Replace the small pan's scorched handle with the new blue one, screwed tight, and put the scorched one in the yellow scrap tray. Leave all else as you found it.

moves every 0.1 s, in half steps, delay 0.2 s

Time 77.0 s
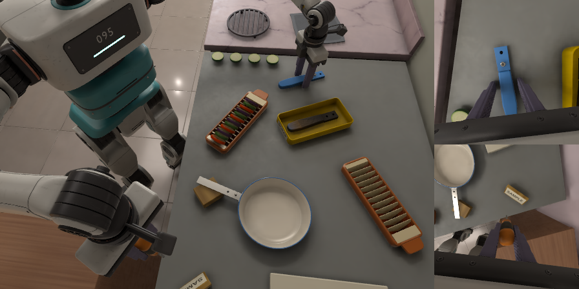C560 R461643275500600500446500416028e392597295 L571700431500600500528500404052e521612483

L500500500500500500460
L500500500500500500460
hold
L500500500500500500460
L500500500500500500490
L500500500500500500490
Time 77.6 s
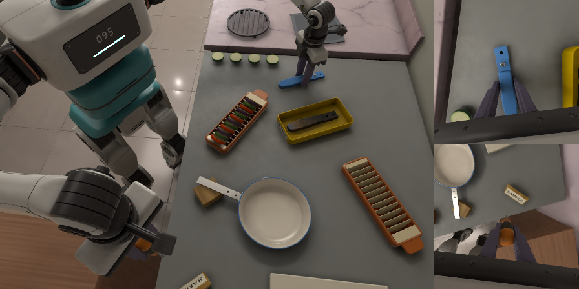C560 R461643275500600500446500416028e392597295 L571700431501600500528500404031e521612483

L500496500500500500490
L500492500
L500486500
L500482500
L500484500
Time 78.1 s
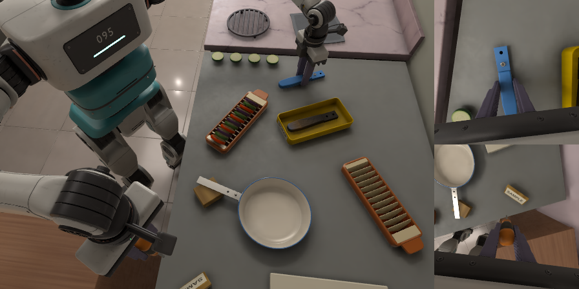C560 R461643275500600500446500416028e392597295 L571699431501600500528500404031e521612483

L500488500
hold
L500496500
hold
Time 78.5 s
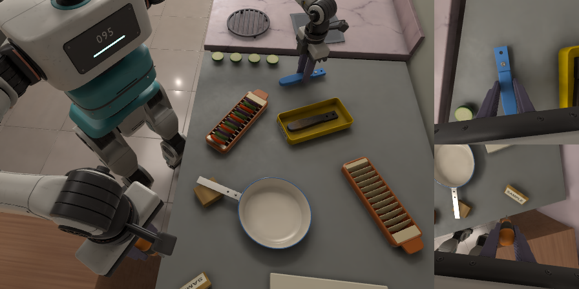C560 R461643275500600500446500416028e392597295 L571696431501600500528500404031e520611484

hold
L496486496500502500500
L494470492500506500500
L488446486500510500500
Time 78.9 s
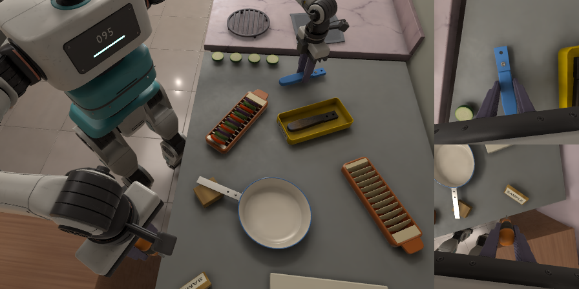C560 R461643275500600500446500416028e392597295 L571695431500600500528500404031e520611484

L480430478500514502500
L468436464500516502500
L456454448500518500500
L447474434500520500500
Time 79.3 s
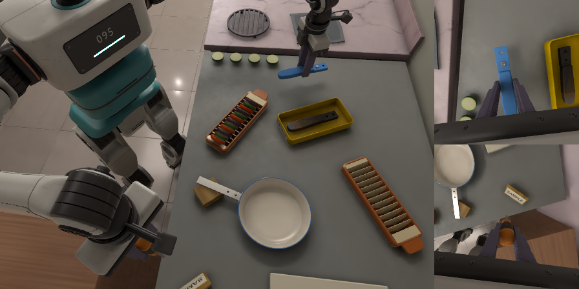C560 R461643275500600500446500416028e392597295 L568683427500600500520500402031e520608485

L439490423500518500500e508482466
L435500419500518500500e510482456
L437500419500518502500e510486450
L435500419500518502500e511492444
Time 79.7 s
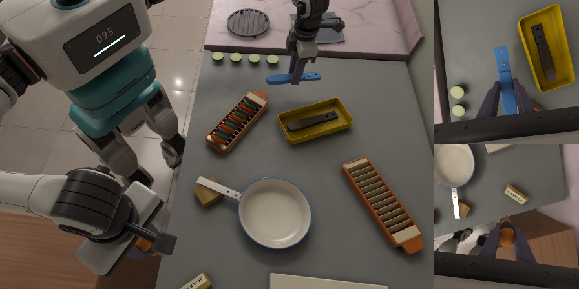C560 R461643275500600500446500416028e392597295 L555678411501600500506500400031e521604479

L435500417498518500500e509490442
L435498419498518500500e505486440
L435498419500518502500
L437500419500518500500
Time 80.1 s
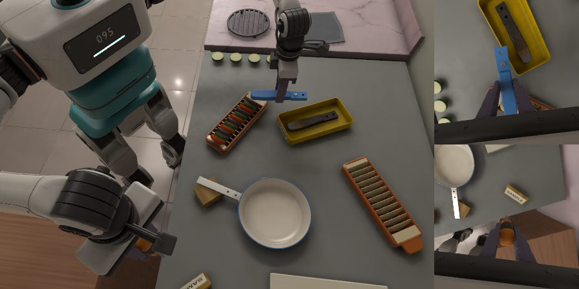C560 R461643275500600500446500416028e392597295 L541679393501600500492500400031e523601467

L437500419498518500500
L435498419498518500500
L435498419500518502500
L435500419500518500500e483494418
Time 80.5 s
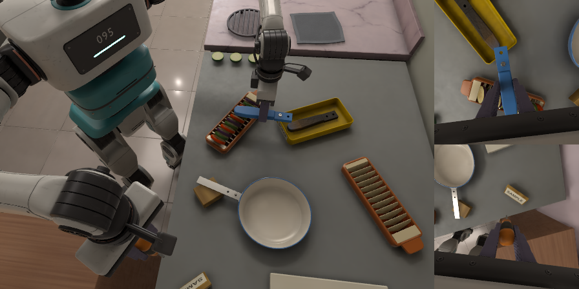C560 R461643275500600500446500416028e392597295 L527679375501600500478500402031e524600452

L437500419498518500500e477492418
L439500423498518500500
L445500431498516500500
L458498448498512500500
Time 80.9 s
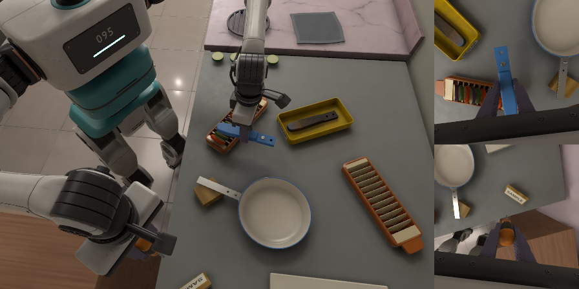C560 R461643275500600500446500416028e392597295 L513679357500600500465501406031e520599433

L474498468498508500500
L488498486
hold
hold
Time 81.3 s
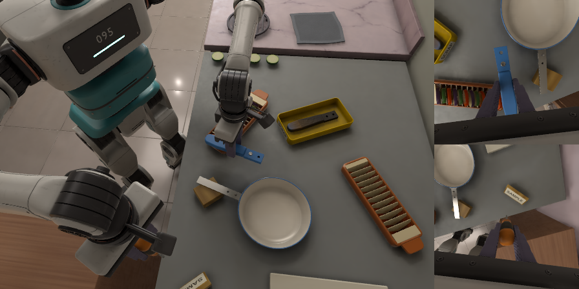C560 R461643275500600500446500416028e392597295 L505679347501600500457500410031e515600421

hold
L492502490
L484506478
L468512460
L456514446
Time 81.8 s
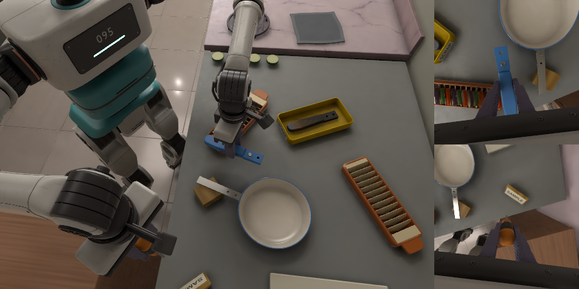C560 R461643275500600500446500416028e392597295 L504679346500600499457500410031e515600420

L451516438500502500500
L451520436
L457520444
L466520458
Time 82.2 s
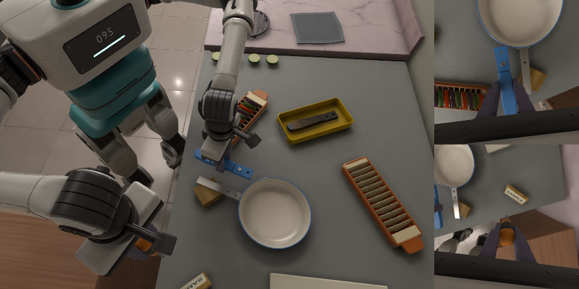C560 R461643275500600500446500416028e392597295 L496682335500600500457500410031e508603409

L482520476
L494522492
L500520498
L500518500
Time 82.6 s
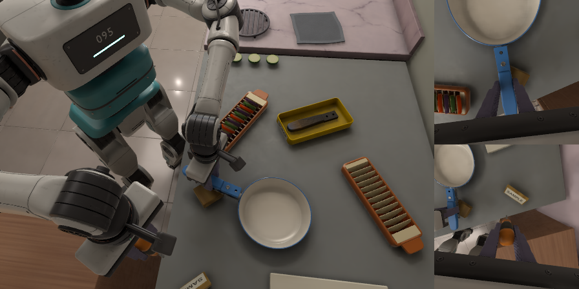C560 R461643275500600500446500416028e392597295 L488687326500600500456500410031e500608399

L500512500
L500506502
hold
hold
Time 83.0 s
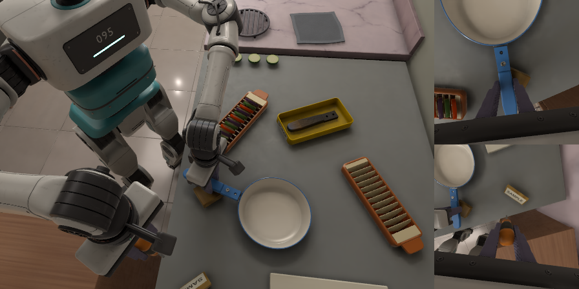C560 R461643275500600500446500416028e392597295 L488691326500600500456500410031e500610399

L500502500500500500517
hold
hold
hold
hold
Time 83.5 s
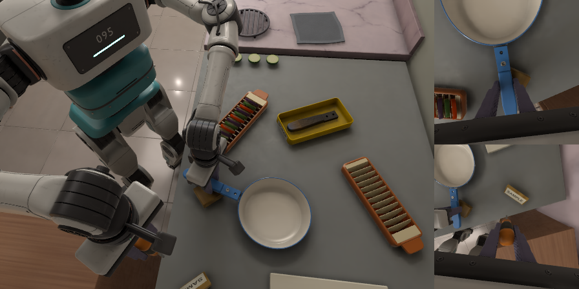C560 R461643275500600500446500416028e392597295 L488691326500600500456500410044e500610399

L500500500
R506498506 L502492500
R516498516 L502478500
R532496536 L514464494496500500500
R551492556 L536456486488500500500
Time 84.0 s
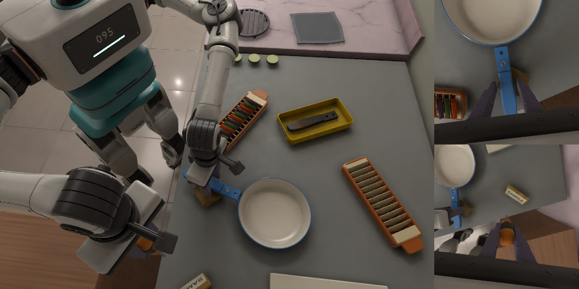C560 R462643276500600500446500416028e392597295 L489690326500600500456500410048e500610399

R565490571 L562458477478500498500e528476530
R573490577 L584470469470500498500e538486542
R573490579 L596480463466500500500
R573490581 L602482459464500500500
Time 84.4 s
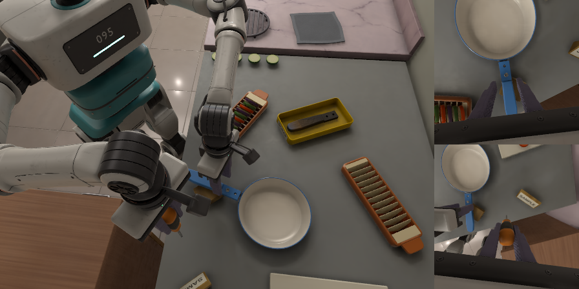C560 R473641289499600500446499416028e401596299 L499681322501599488456490411048e503605403

R571494577 L606484459462500498500
R565500571 L604484461462500498500
R553510558 L598488461466500498500
R540522542 L584500465470500498500
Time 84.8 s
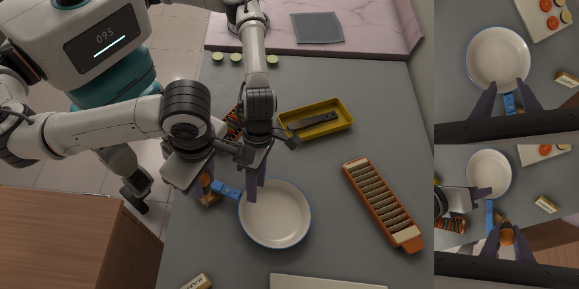C560 R489640306499600500446500416028e416594310 L521677313502592461456466417048e512608413

R526526526 L562524475476500498500
R514522514 L536552486486500498500
R506514508 L514568494494500498500
L502568498
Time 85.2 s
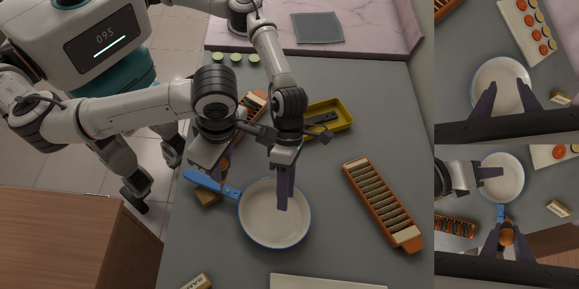C560 R497644314500600500446500416028e424596317 L538680307503583444455451425048e515616417

L500558500
R500498500 L500542500
L500526500
L498516500
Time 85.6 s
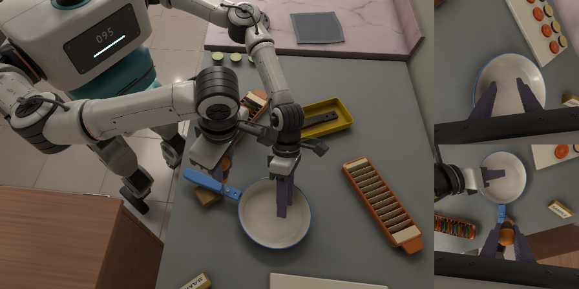C560 R497646315500600500446500416028e425597317 L539694307503582443455450426048e514625416

L498518502
hold
hold
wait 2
R502502496
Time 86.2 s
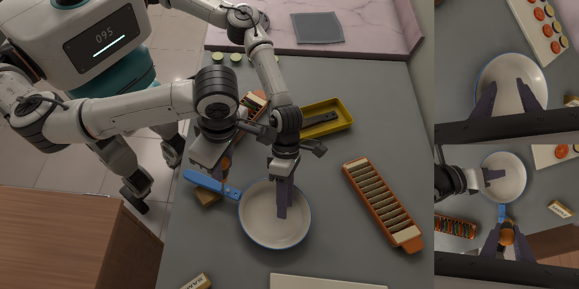C560 R497645315500600500446500416028e425596317 L539694306504581442455450426047e514626415

R504502496
hold
hold
hold
R502502500
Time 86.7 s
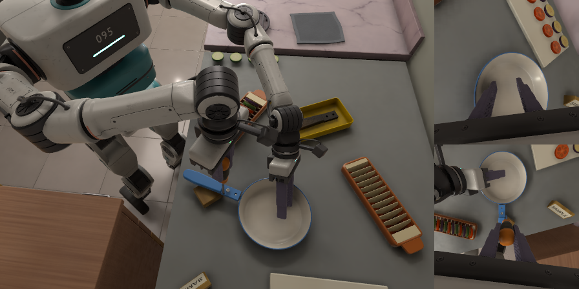C560 R498646315500600500446500416028e425597317 L539694306504581442455450426047e514626415

R506504504
R510506510
R512510514
R512512514500500498500
R510512512
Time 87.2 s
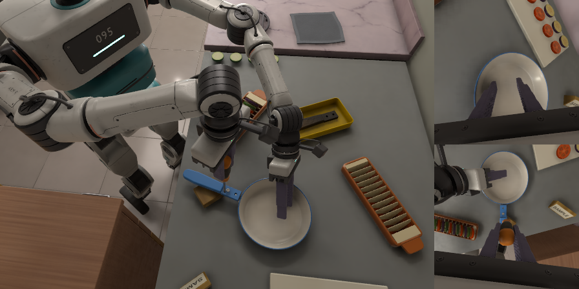C560 R499646317500600500446500416028e426597318 L539694306504581442455450426047e514626415

R508512506
R506512504
R502512500
R502512498
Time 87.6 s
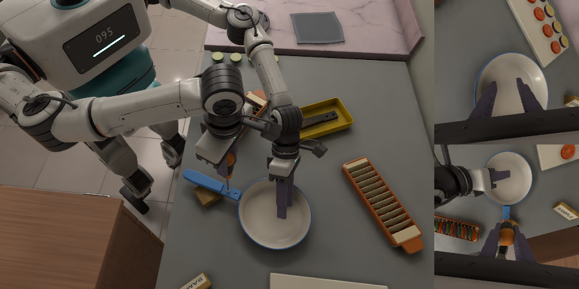C560 R500649319501600500446500416028e427598319 L539694306504581442455450426047e514626415

R502510498
hold
hold
hold
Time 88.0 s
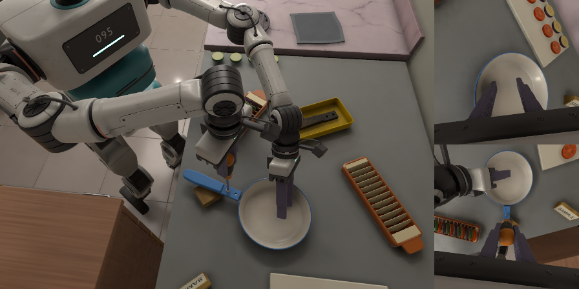C560 R500650319501600499446500416028e426599318 L539694306504581442455450426047e514626415

R504510498500546502500
R504508498500592502500
R502508496500610502500
R502508496500612500500
R502508496500612500500
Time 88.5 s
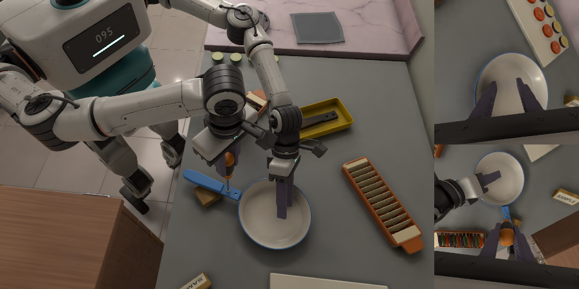C560 R500650319500600499422500438028e427598319 L539694306504581442455450426047e514626415

R502506496500610502500
R502506496500610502500e500492504
R502506498500612502500
R500506498500612502500
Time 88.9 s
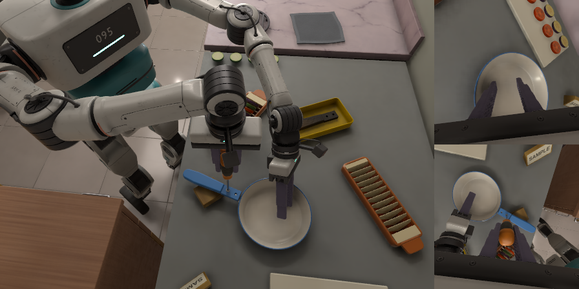C560 R500650319500600499401500517028e427598320 L539694306504581442455450426047e514626415

R500506498500610502500
R500506498500610502500
R502506498500612502500
R502506498500612502500
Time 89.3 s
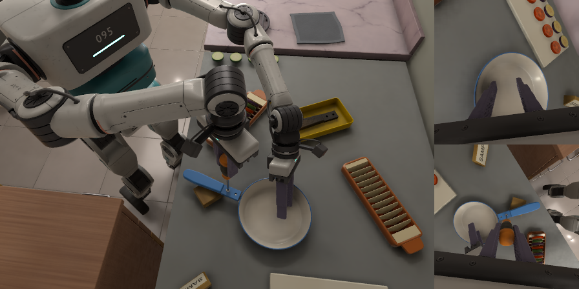C560 R500650319500600500446500584028e427596320 L539694306504581442455450426047e514626415

R502506498500612502500
R502506498500610502500
R502506498500610502500
R502506498500612502500
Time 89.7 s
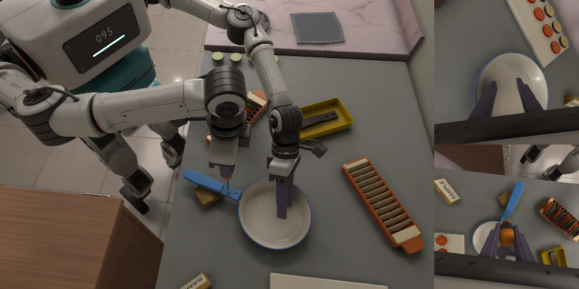C560 R500650319500600500527500596028e427596320 L539694306504581442455450426047e514626415

R502506498500612502500
R502506498500610502500
R502506498500610502500
R502506500500612500500
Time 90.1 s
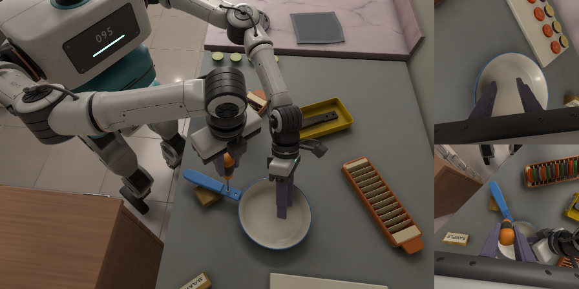C560 R500650319500600500590500545028e427595320 L539694306504581442455450426047e514626415

R502506500500612500500
R502506498500610502500
R502506498502610502500
R502506498500612500500e496488500
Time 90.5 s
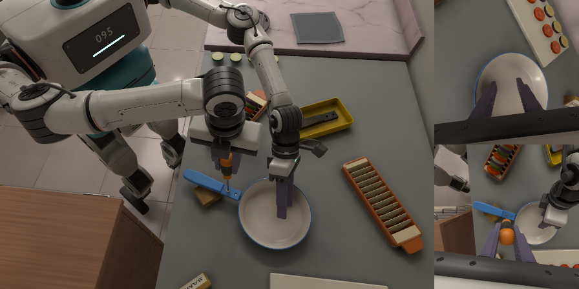C560 R500650319501600500593499463028e426594320 L539694306504581442455450426048e514626415

R502506498500604500500
R502506498500564500500
R504506498500524500500
hold
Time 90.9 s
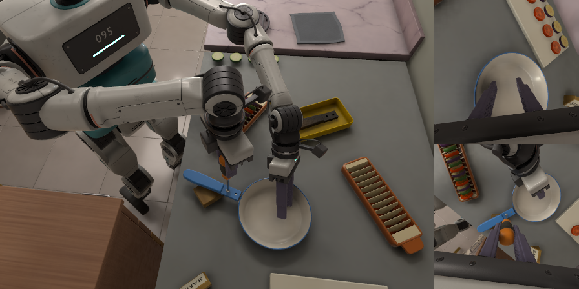C560 R500650319501600500537499407028e425592320 L539694306504581442455450426047e514626415

R502506496502500500500
hold
R502506498
R504504498500498500500
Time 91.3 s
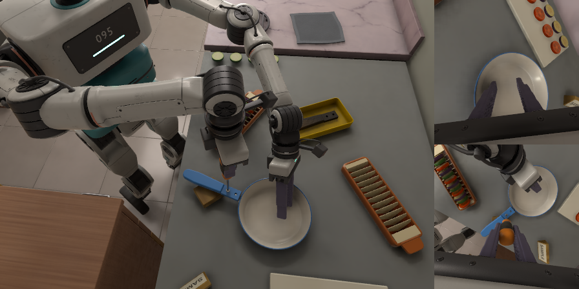C560 R500650319501600500528500404028e425591321 L539694306504581442455450426047e514626415

R504498498500486500500
R502492498500468500500
R502492498500436500500
R502496498500406500500
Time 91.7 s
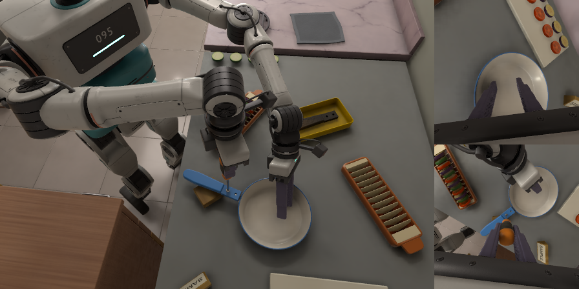C560 R500650319501600500532500405028e426592321 L539694306504581442455450426047e514626415

R502500498500394500500
R502502498500392500500
R502502498500390500500
R502502500500390498500
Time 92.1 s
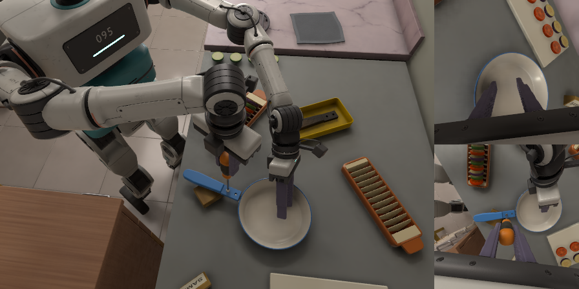C560 R500648319500600500582500442028e426592321 L539694306504581442455450426047e514626415

R502502500500390498500
R502500498500390500500
R502500498500390500500
R502502500502390500500
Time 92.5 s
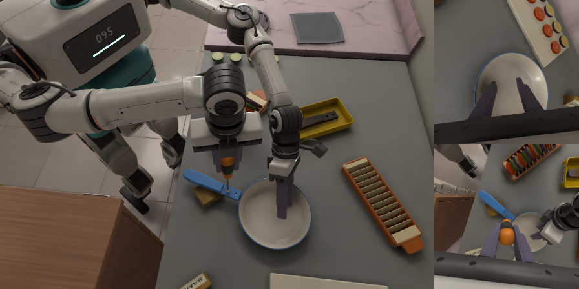C560 R500649319500600500598500522028e426594320 L539694306504581442455450426048e514626415

R500502498500390500500
R502502498500390500500
R502502498500390500500
R502502498502390500500
